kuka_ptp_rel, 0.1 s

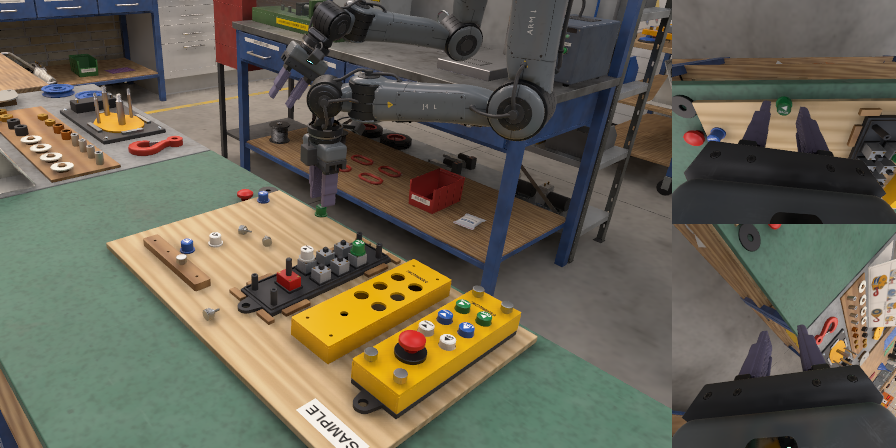R joints 1 15 -21 109 -27 -69 121, 489 -117 184, 52 15 -84, 77 35 53, 38. L joints -9 3 -23 98 25 -89 35, 355 140 57, 0 0 -100, -59 80 0, 37. Torso joints 652. Base. Camera 239 1216 565, 7 -88 -47, -99 -10 5

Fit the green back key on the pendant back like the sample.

L: PTP_REL {A1 0.01, A2 -0.67, A3 0.66, A4 -1.36, A5 -0.31, A6 1.20, A7 -0.43}
